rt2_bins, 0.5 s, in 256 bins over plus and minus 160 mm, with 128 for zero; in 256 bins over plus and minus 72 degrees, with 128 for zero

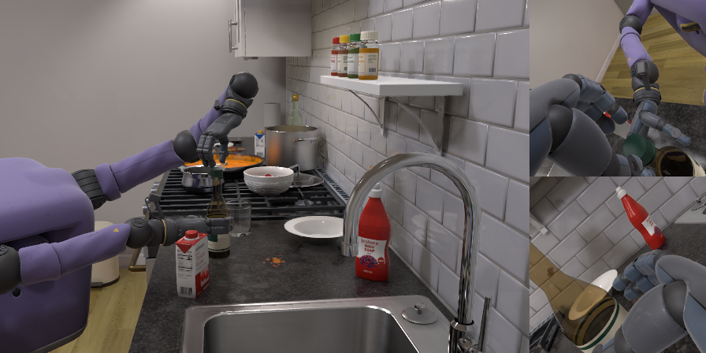R 493 372 100, -23 96 -15, 97 23 -1, 74, tips 17 -5 106, 26 85 107, 7 85 107. L 486 395 254, -1 0 -100, -11 99 0, 36, tips 17 -16 105, 26 -67 106, 7 -67 106. Camera 1397 -519 494, -62 75 -22, 77 64 -1

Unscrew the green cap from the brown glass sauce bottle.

0 128 128 128 128 128 128 27 128 128 128 128 128 128 128 128 128 127 127 106 129 129 128 185 128 124 128 128 135 128 128 134 128
